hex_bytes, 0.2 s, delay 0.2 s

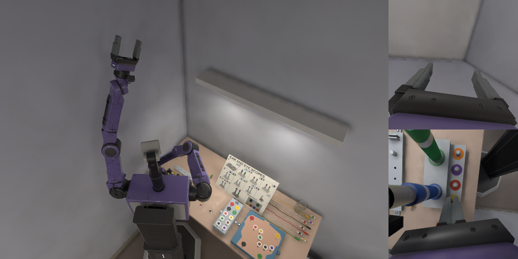R -238 1526 873, 31 94 -13, -39 0 -92, 3. L -277 417 900, 34 -87 35, 58 48 66, 94. Base. Camera 1577, -1 73 68, 100 1 0

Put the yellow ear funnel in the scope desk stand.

800800800800800800C87800800800800800800000800800800
